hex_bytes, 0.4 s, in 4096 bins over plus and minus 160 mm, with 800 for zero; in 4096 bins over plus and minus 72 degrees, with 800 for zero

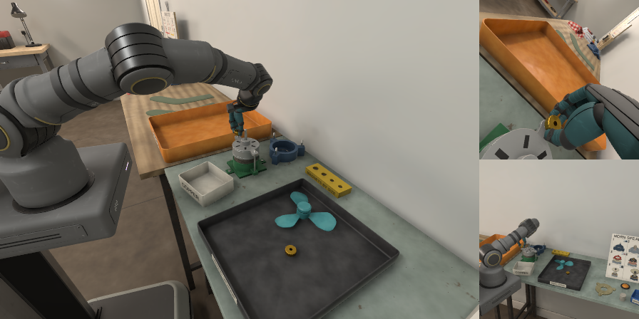R -17 358 715, 1 100 0, -44 1 90, 16, tips 11 24 104, 19 53 105, 4 52 105. Camera 467, -2 55 83, 100 3 0

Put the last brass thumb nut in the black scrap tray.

8067F67E580280463BFDB800800800800800800800800800
